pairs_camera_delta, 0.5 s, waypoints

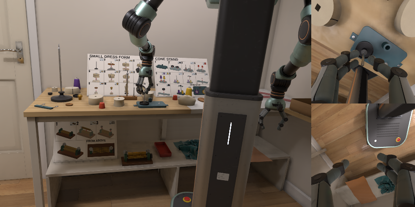R 567 113 1139, -6 96 27, -99 -10 13, 59, tips 0 -39 145, 12 38 146, -12 38 146. L -66 -70 1355, -10 97 21, 73 -8 68, 18, tips 0 19 145, 12 -16 146, -12 -17 147. Base. Camera 1151, 6 -96 -27

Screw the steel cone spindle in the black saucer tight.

R: position x=+0 y=+0 z=+0 grip=+1 thumb thumb_x=+0 thumb_y=+0 thumb_z=+0 index index_x=+0 index_y=+0 index_z=+0 middle middle_x=+0 middle_y=+0 middle_z=+0 | L: position x=+2 y=+23 z=+4 rotation rx=+3.7 ry=-8.6 rz=-4.6 thumb thumb_x=+0 thumb_y=-1 thumb_z=-1 index index_x=+0 index_y=+0 index_z=+0 middle middle_x=+0 middle_y=+1 middle_z=-1 | base forward=+0 left=+0 turn_left=+0.0
